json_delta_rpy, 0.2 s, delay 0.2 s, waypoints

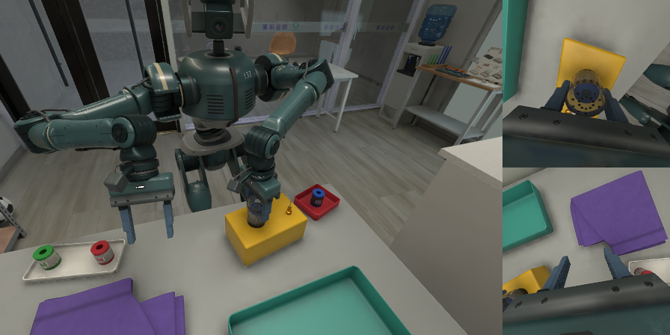R 478 -364 208, 42 -13 -90, -30 -95 0, 64. L 473 -100 144, 0 1 -100, -100 -5 0, 59. Base. Camera 838 -356 615, -68 43 -60, 51 86 4

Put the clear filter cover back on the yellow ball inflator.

{"right": {"position": {"x": -0.4, "y": 0.4, "z": 0.5}, "rotation": {"roll": -0.2, "pitch": -0.1, "yaw": 0.0}}, "left": {"position": {"x": 0.0, "y": -0.3, "z": -10.5}, "rotation": {"roll": -0.2, "pitch": -0.1, "yaw": 0.1}, "grip": 0.43}, "base": {"forward": -0.4, "left": -0.1, "turn_left": 0.0}}
